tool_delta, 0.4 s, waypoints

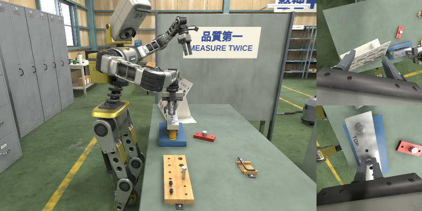R 75 370 1052, 0 100 0, 100 0 -2, 17. L 199 71 1370, 26 96 -14, -46 -1 -89, 74. Base. Camera 509, 0 30 95, 100 0 0

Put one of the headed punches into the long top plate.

R500500506500500500484 L500500500 B500500500
